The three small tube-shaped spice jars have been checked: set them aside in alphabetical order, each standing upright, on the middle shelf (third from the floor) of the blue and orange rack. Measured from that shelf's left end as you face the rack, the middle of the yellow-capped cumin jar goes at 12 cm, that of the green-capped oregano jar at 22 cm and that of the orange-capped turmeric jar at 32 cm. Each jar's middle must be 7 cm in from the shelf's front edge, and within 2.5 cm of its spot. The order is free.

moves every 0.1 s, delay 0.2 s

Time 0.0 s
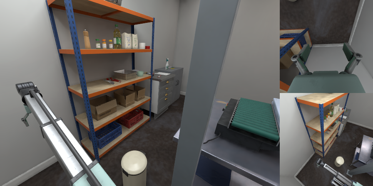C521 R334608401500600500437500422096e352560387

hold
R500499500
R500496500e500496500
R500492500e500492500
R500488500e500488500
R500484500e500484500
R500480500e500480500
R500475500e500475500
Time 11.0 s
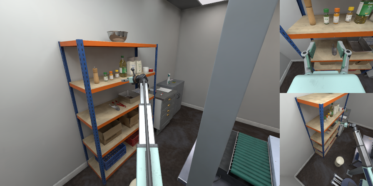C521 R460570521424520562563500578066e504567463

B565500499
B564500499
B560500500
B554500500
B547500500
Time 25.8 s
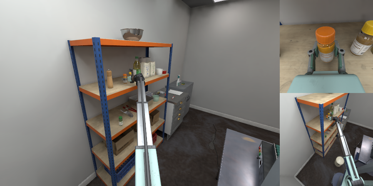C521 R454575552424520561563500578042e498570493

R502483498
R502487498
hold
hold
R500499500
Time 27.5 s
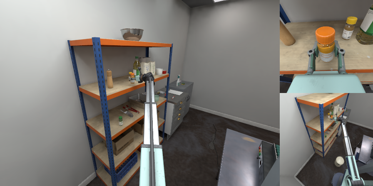C521 R480570531424520562563500578042e524567470

R531545464
R520557471
R509564479
R500568485500500500500
R494569489
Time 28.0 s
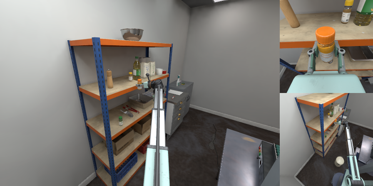C521 R495586515424520562563500578042e535584456

R491570491
R490571492500500500500
R490571492
R489570492
R489570494
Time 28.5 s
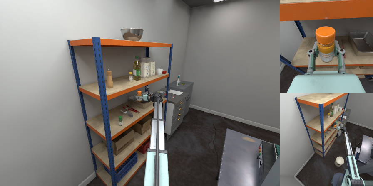C521 R492616511424519562563500578042e532611451

R487569495
R484569498
R480568501
R476567504
R471563510
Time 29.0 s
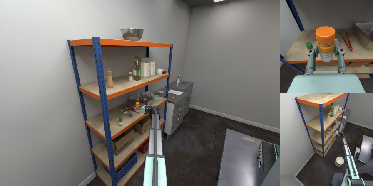C521 R487646509424519562563500578042e527638449

R466557516
R459544525
R456532531
R457520533
R462515530
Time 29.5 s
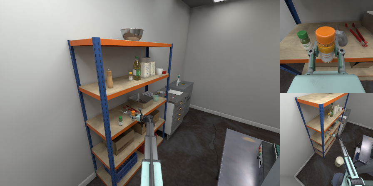C521 R471672517424519561563500578042e513657457

R470514523
R479517517
R488517509
R495515504
R499509501
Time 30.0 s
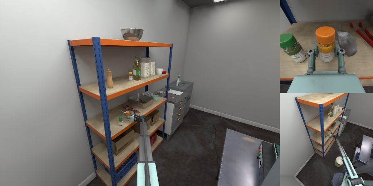C521 R459678526424520562563500578042e502664467

hold
hold
hold
R500501500500500500524
hold
hold
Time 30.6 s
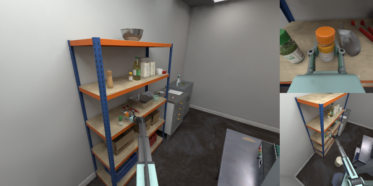C521 R458681527424520562563500578042e502666467

hold
hold
hold
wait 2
R508498493
R518497486
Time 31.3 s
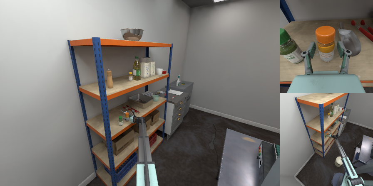C521 R458681526424519562563500578066e502666467

R531494475
R541491467
R545482462
R545472462
R539458468
